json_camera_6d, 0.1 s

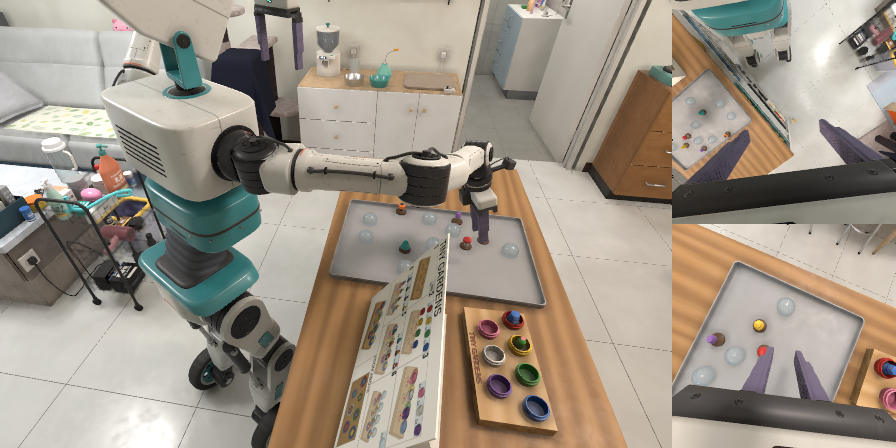R 404 23 1045, 27 73 62, 8 63 -78, 38. L -158 -475 1082, 0 78 63, -77 -40 50, 128. Base. Camera 781, 0 -78 -63
{"right": {"position": [0.404, 0.023, 1.045], "rotation": [0.958, -0.262, -0.113, 0.080, 0.626, -0.776], "gripper": 0.038}, "left": {"position": [-0.158, -0.475, 1.082], "rotation": [-0.637, 0.488, -0.597, -0.771, -0.399, 0.497], "gripper": 0.128}, "base": [0.000, 0.000, 0.000]}

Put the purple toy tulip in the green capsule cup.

{"right": {"position": [0.402, -0.009, 1.088], "rotation": [0.940, -0.337, -0.058, 0.175, 0.620, -0.765], "gripper": 0.038}, "left": {"position": [-0.158, -0.475, 1.082], "rotation": [-0.637, 0.488, -0.597, -0.771, -0.399, 0.496], "gripper": 0.128}, "base": [0.000, 0.000, 0.000]}
